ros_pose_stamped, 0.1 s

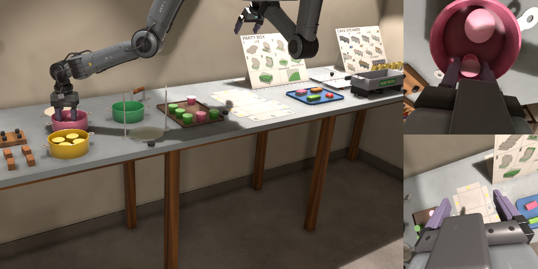R 490 -246 1138, 56 0 -83, 0 -100 0, 94. L 312 633 840, 0 0 -100, -40 -91 0, 47. Base. Camera -1246 771 1469, 83 -39 -41, -40 -91 4
right_pose: {position: {x: 0.4905, y: -0.2461, z: 1.1378}, orientation: {x: -0.956, y: -0.001, z: -0.294, w: 0.000}}
right_gripper: {position: 0.0940}
left_pose: {position: {x: 0.3123, y: 0.6327, z: 0.8402}, orientation: {x: -0.978, y: 0.206, z: 0.001, w: 0.002}}
left_gripper: {position: 0.0471}
base: {forward: 0.0000, left: 0.0000, turn_left: 0.000}

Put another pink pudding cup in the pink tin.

right_pose: {position: {x: 0.4905, y: -0.2461, z: 1.1380}, orientation: {x: -0.956, y: -0.001, z: -0.294, w: 0.000}}
left_pose: {position: {x: 0.3122, y: 0.6319, z: 0.8403}, orientation: {x: -0.978, y: 0.206, z: 0.001, w: 0.002}}
left_gripper: {position: 0.0581}
base: {forward: -0.0002, left: 0.0000, turn_left: 0.000}
